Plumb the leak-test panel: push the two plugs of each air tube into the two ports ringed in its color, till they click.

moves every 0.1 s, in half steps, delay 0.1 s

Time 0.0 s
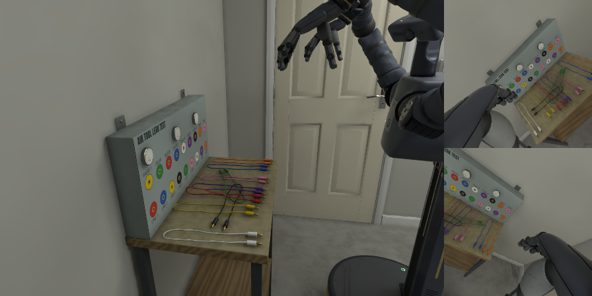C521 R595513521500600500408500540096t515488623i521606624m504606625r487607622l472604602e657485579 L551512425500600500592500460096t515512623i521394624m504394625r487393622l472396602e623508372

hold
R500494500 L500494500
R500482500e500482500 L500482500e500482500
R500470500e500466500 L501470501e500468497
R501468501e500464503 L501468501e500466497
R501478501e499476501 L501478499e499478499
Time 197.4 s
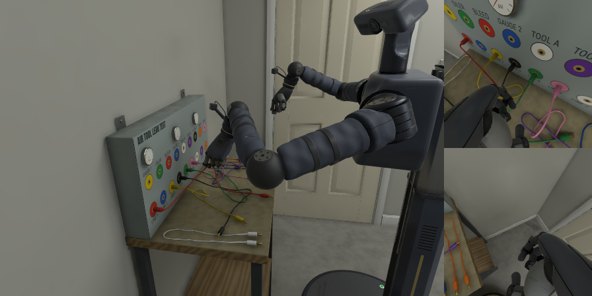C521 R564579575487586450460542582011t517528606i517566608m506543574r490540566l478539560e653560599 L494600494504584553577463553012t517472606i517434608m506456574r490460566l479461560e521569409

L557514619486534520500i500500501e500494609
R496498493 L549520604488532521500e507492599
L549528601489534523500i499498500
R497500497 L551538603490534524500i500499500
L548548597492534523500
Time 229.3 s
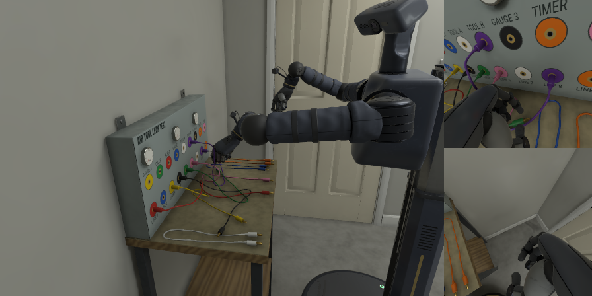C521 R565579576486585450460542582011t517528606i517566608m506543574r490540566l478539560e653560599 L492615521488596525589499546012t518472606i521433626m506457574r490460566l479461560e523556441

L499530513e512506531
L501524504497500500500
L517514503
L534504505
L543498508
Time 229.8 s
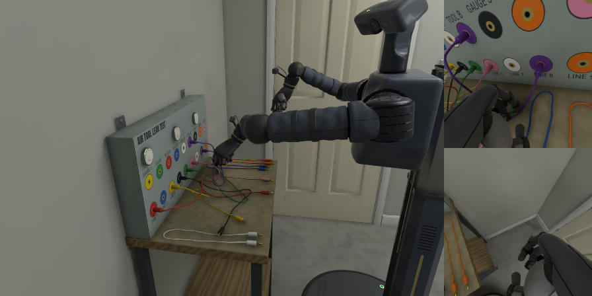C521 R564579576486585450460542582011t517528606i517566608m506543574r490540566l478539560e653560599 L495621524489597521589500546012t518472606i521433626m506457574r490460566l479461560e525558446

L542498505
L541500501
L541500495
L540500494
L535500492e499498496
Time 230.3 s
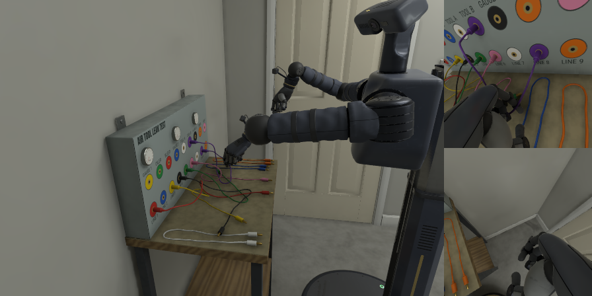C521 R564579576486585450460542582011t517528606i517566608m506543574r490540566l478539560e653560599 L506621524489597521589500546012t518472606i521433626m506457574r490460566l479461560e525559447

L523500494e499494499
hold
hold
hold
L493490502i495485492
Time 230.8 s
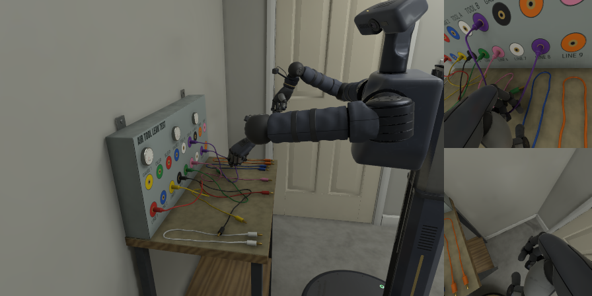C521 R564579576486585450460542582011t517528606i517566608m506543574r490540566l478539560e653560599 L509621523489597521589500546012t518472606i521433626m506457574r490460566l479461560e525559447

L486478500i495489482
L482464499i496492483
L482456496501500501500i499502490
L473464482510500504500i501508497
L463480467517500508500i501506499
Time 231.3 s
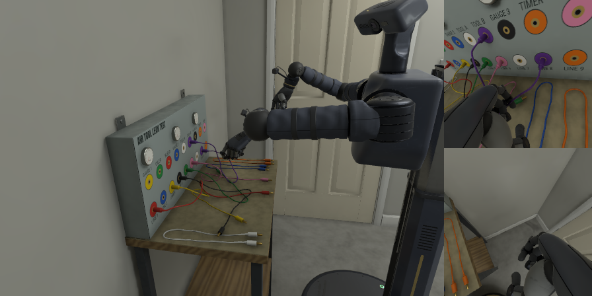C521 R565579576486585450460542582011t517528606i517566608m506543574r490540566l478539560e653560599 L504612522488596524589500546016t518472606i517426608m506457574r490460566l479461560e523555443

L457498455523500511500t500493498i500506498m500500499r500500499l500500499e478502425
L458512454523500511500t500501500i500503500m499500500r499500500l501500500e482506424
L467516459519500510500t500501501i500504501m500500501r499500500
L476512471514500508500t499503501i500502500m500500501r500500501
L488506483t501489496i503513494m500500498r500500498l500500498
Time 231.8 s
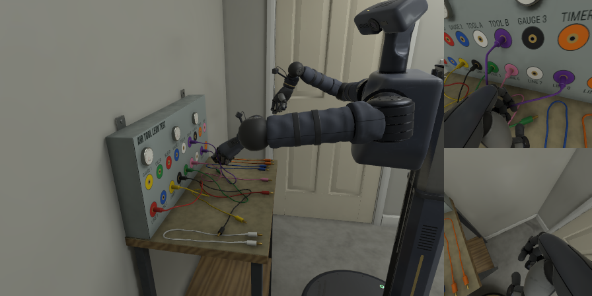C521 R564579576486585450460542582011t517528606i517566608m506543574r490540566l478539560e653560599 L494613512479589541589500546012t518472606i517432608m506457574r490460566l479461559e519557426

L497502492503500500500t499500500i500502499m500499500r501500500l500501500
Lt501494498i501508497m500500499r500500498l500500499
Lt500506502i498495503m500499502r500500501l500500501
Li498496502
Li498494503
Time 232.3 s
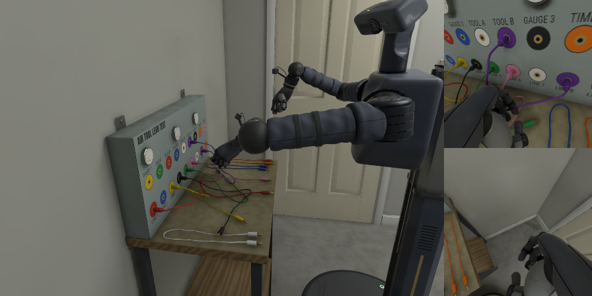C521 R564579576486585450460542582011t517528606i517566608m506543574r490540566l478539560e653560599 L493614512479588542589499546009t518469606i518436608m506456574r490460566l479461559e519557424

Li499496501m500500502
Lm500500501
L504502501i500499499
L513506507496498499500i500501498
L523512514490498496500
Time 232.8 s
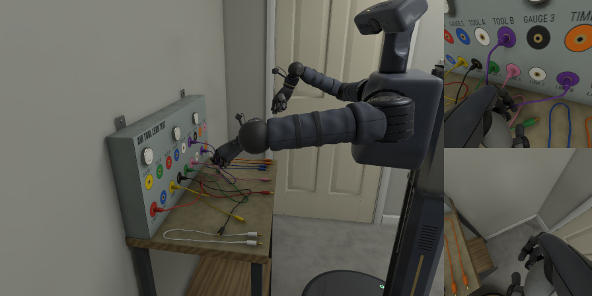C521 R564579576486585450460542582011t517528606i517566608m506543574r490540566l478539560e653560599 L494614512479589541589499546013t518472606i517432609m506456575r490460566l479461559e519557426

L533518521486500495500i500502499
L540524525484500493500
L544528526484500493500e513506552
L543528525487500493500i500502499
L538526521489500494500m500500499
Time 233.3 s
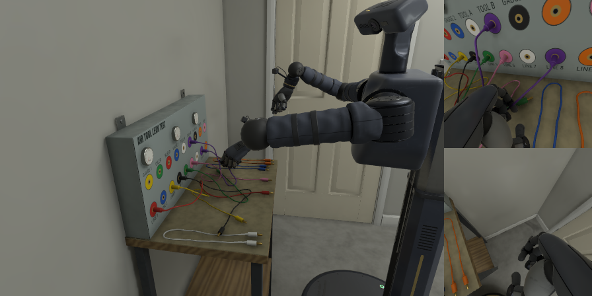C521 R564579576486585450460542582011t517528606i517566608m506543574r490540566l478539560e653560599 L505621518485595528589500546012t518472606i517433608m506456575r490460566l479461559e522560439

L533524515493500496500
L524520510496500499500i500502500
L516514504
L509508503
hold
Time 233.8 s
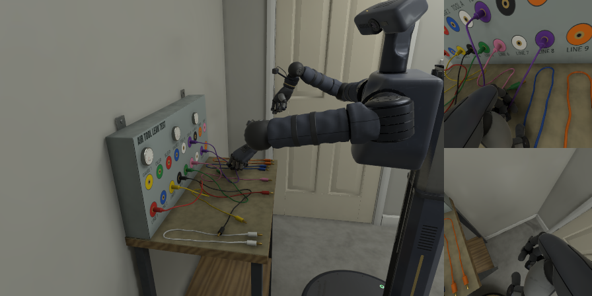C521 R564579576486585450460542582011t517528606i517566608m506543574r490540566l478539560e653560599 L511626521486596524589501546011t518471606i517435608m506456574r490460566l479461559e525563444

hold
Li501503500
Li504509502
Li503500504
Li502496505
Li500492505
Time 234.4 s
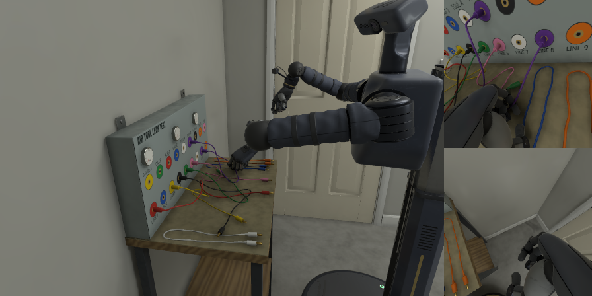C521 R564579576486585450460542582011t517528606i517566608m506543574r490540566l478539560e653560599 L511626521486596524589501546009t518471606i521439611m506456574r490460566l479461559e525563444

Li500494505
Li500495504
Li500495504
Li500494504
Li500493504
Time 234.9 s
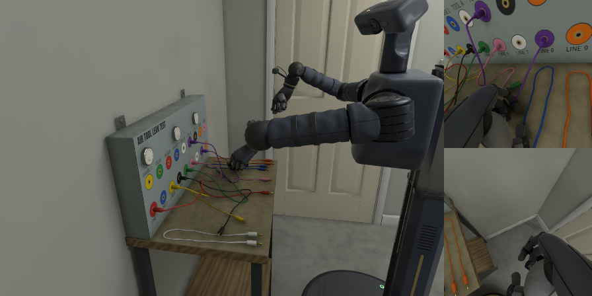C521 R565579576486585450460542582011t517528606i517566608m506543574r490540566l478539560e653560599 L511625521486596525589501546013t518472606i521431617m506456574r490460566l479461559e525563444

Li500491503
Li499489503
L499504499i499487503
L499494499500500497500i499487502
L497484497i500488502
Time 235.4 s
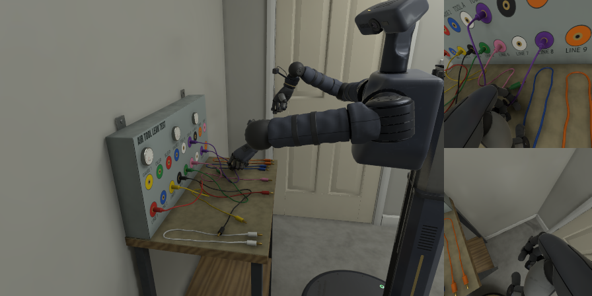C521 R565579576486585450460542582011t517528606i517566608m506543574r490540566l478539560e653560599 L511625521486596525589501546017t518472606i520423621m506456574r490460566l479461559e525562444

L497484500i501494502
L500492500i501499502
Li500500502
Li500499502
Li500498502
